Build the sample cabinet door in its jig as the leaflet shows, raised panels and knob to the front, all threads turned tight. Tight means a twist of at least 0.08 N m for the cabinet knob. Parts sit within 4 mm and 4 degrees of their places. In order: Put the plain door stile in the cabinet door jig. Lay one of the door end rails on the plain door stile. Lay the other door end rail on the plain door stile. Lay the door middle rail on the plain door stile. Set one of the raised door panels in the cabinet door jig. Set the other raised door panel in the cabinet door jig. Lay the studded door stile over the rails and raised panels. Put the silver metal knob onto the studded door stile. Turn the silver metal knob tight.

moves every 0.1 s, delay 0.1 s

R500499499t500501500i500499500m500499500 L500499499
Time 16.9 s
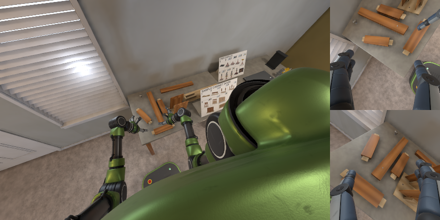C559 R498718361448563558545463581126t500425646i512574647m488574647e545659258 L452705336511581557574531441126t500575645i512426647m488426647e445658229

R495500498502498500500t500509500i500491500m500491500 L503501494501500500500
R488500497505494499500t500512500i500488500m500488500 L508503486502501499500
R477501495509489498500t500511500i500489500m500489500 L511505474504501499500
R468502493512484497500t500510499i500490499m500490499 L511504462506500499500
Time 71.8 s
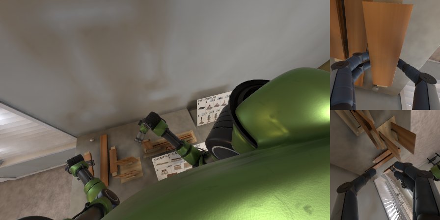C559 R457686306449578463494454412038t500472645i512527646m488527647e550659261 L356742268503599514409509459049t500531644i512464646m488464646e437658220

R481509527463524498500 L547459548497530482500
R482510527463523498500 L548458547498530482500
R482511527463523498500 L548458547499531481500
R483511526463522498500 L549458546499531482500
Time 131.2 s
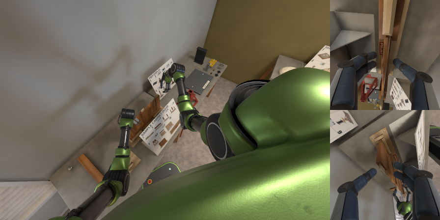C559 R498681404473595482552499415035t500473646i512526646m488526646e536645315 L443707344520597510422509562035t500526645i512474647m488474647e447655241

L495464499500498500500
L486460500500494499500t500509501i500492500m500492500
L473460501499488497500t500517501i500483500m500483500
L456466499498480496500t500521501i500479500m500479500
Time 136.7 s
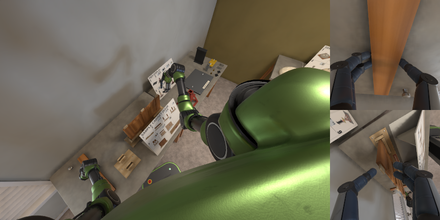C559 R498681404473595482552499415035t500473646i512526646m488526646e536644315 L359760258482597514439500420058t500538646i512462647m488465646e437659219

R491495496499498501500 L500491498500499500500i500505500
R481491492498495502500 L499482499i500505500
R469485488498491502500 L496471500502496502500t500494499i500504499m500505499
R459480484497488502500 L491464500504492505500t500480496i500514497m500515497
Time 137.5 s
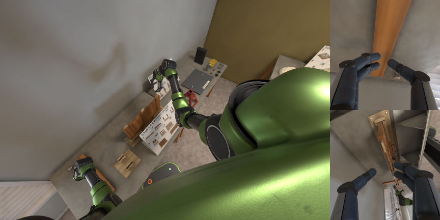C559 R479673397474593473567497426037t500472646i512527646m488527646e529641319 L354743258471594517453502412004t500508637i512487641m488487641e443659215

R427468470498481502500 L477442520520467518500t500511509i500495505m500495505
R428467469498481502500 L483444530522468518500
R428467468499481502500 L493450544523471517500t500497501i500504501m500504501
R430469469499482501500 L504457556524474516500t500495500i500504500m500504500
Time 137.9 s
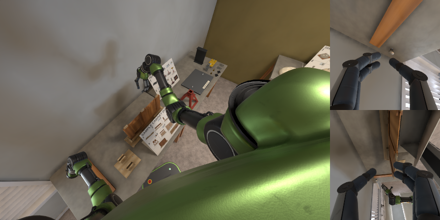C559 R451660386481591464584496446037t500472646i512527646m488527646e513632323 L345721266442579522491520402016t500517645i512484646m488484646e444659216

R431478472500484501500 L516466564524478514500t500495500i500504500m500505500
R434488476500487500500 L526472567524481512500t500495500i500505500m500505500
R442503481501490499500 L535475567524484510500t500495500i500505500m500505500
R453513487501493498500 L542476565524486509500t500495500i500505500m500505500
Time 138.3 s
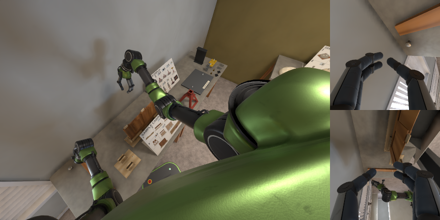C559 R430654378487591461592496461037t500472646i512527646m488527646e502625324 L349710285426563523509544411007t500512645i512488646m488488647e442659220

R467519491501495498500 L546475562525486509500t500495500i500505500m500505500
R478518495502497498500 L549474560526485508500t500496500i500505500m500505500
R489512497 L551473560527485508500t500488494i500509496m500509496
L551473559528485508500t500477486i500518490m500519490
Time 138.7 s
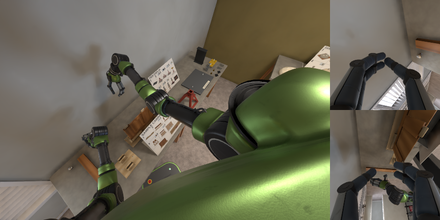C559 R416660374494592461595493469037t500472646i512527646m488527646e493616325 L366700310414545524519572433000t500506645i512494647m488494647e442658229

L551473559528485508500t500469478i500525485m500525485
L551474559529485507500t500477485i500519490m500520489
L552475558529486507500t500486491i500513493m500513493
L553476556529487508500t500494496i500506497m500506497
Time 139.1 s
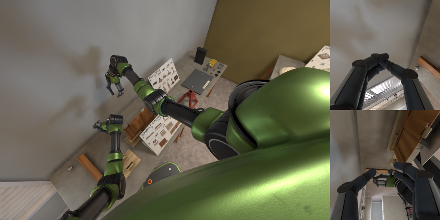C559 R415661374494592462595494469037t500472646i512527646m488527646e492616324 L383691331406528520520591465000t500497641i512500644m488500644e444654242

L553477551528489508500t500500499i500501500m500501500
L552478546527491507500t500505502i500496502m500496502
L547480538524493506500t500505502i500496502m500496502
L541483530521495505500t500505502
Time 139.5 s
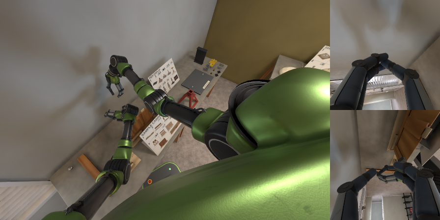C559 R415661374493592462595494469037t500472646i512527646m488527646e492616324 L398684346402515514515599495000t500500641i512498645m488498645e449650253

L532487521516497503500i500497501m500497501
L524491515512498502500i500496501m500497501
L514494508507499501500
Lt500505501m500496501
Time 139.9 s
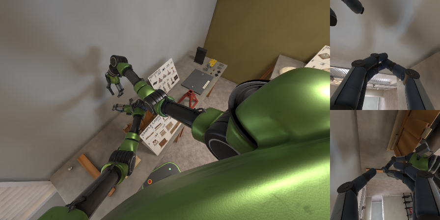C559 R415661374493592462595494469037t500472646i512527646m488527646e492616324 L411678356401507511509598518000t500501642i512497645m488498645e454644262

R500499498
Lt500506502i500496502
hold
Li500495502m500495502
hold
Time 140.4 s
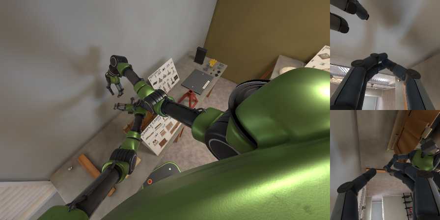C559 R415661374493592462595494469037t500472646i512527646m488527646e492616324 L412678357401507511509598519000t500502641i512497645m488498645e455644262

L500499498
Li500499500
Lt500490494i500509495m500509495
Lt500478485i500519489m500519489
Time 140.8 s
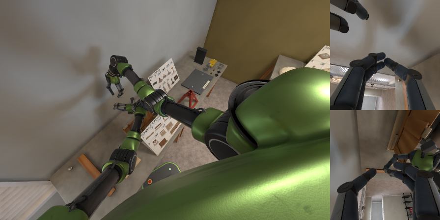C559 R415661374493592462595494469037t500472646i512527646m488527646e492616324 L412678356401507511509598519000t500506643i512493647m488493647e455645261

Lt500473481i500524486m500523486
Lt500482488i500517491m500516491
Lt500491495i500510496m500509496
L496501496498501499500t500497498i500504498m500504498
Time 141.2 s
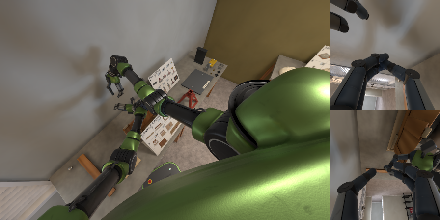C559 R415661374493592462595494469037t500472646i512527646m488527646e492616324 L412678356401507511509598519000t500498638i512499643m488499643e455645261

L489503491494503498500t500519505i500483504m500482504
L479507485488505497500t500542507i500464506m500464506
L471511479482508496500t500548506i500458505m500457505
L464516472477512494500t500539502i500465501m500465501
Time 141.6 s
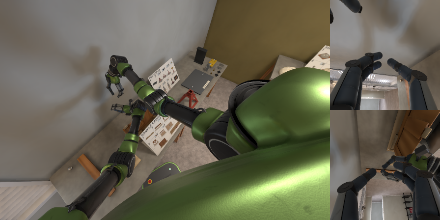C559 R415661374493592462595494469037t500472646i512527646m488527646e492616324 L408680354402511514512599510028t500523645i512478649m488478649e453646259

L458520465472515492500t500520499i500479498m500479498
L455525458469518490500t500508499
L455529453467521490500t500502500m500496499
L458535448467524490500i500499499m500500499
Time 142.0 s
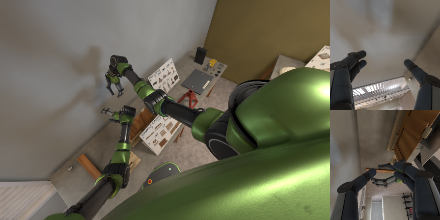C559 R415661374493592462595494469037t500472646i512527646m488527646e492616324 L392689340409530528521593469084t500551645i512450648m488450648e445654244

L462539443468526491500t500499500
L467543439469526491500i500501499
L472545437470527493500
L476547436471527493500
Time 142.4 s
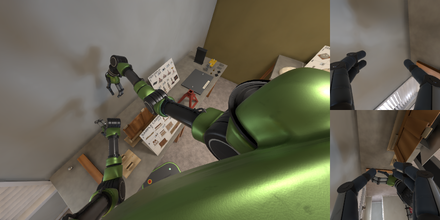C559 R415661374493592462595494469037t500472646i512527646m488527646e492616324 L381702323422549538516575435082t500550645i512451647m488451647e443657231

L479547435471528494500t500499501i500501500m500501500
L479547434472528493500
L479545433472528492500
L478544433472528491500
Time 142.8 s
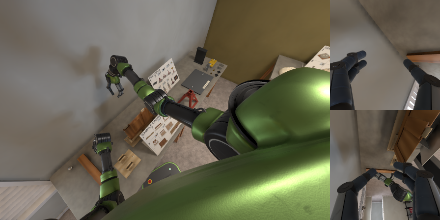C559 R415661374493592462595494469037t500472646i512527646m488527646e492616325 L372721298443571541491544411081t500550646i512452647m488452647e446659216

L478543433472529490500
L478542434473528490500
L479539437474527490500
L481535442476525491500
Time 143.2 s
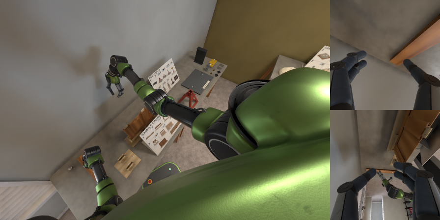C559 R415661374493592462595494469037t500472646i512527646m488527646e492616325 L364736276466589531463518409080t500549646i512452647m488452647e447659213

L485530450479522492500
L489523460483518494500
L492517469487514495500
L495511479491509497500
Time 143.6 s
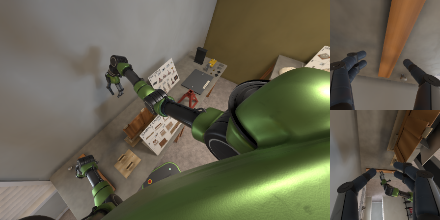C559 R415661374493592462595494468037t500472646i512527646m488527646e493616325 L360746260480596517443503418080t500549646i512452647m488452647e444659215

L498505489495505499500
hold
hold
hold
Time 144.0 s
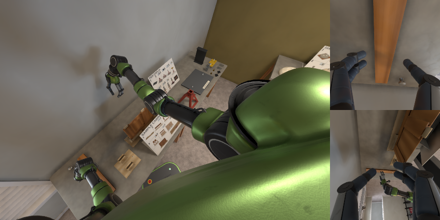C559 R415661374493592462595494469037t500472646i512527646m488527646e492616325 L359748257482597514440500420080t500549646i512452647m488452647e444659215

hold
hold
L502499501
hold
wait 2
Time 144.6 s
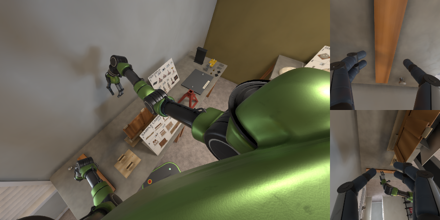C559 R415661374493592462595494469037t500472646i512527646m488527646e492616325 L360747257482597514440500420080t500549646i512452647m488452647e444659215

hold
L501508499
L501517499
L500524499
L500525500t500497500i500504500m500503500
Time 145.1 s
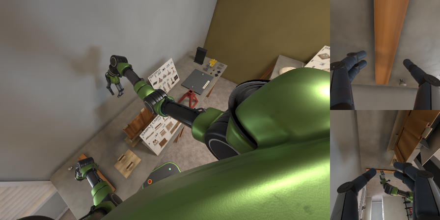C559 R415661374493592462595494469037t500472646i512527646m488527646e492616325 L360750257482597514440500420080t500549646i512452647m488452647e443659216

L501523500t500496500i500505500
L501519500500500500500t500496500m500504500
L502512499t500496500i500505500m500504500
Lt500495500i500505500
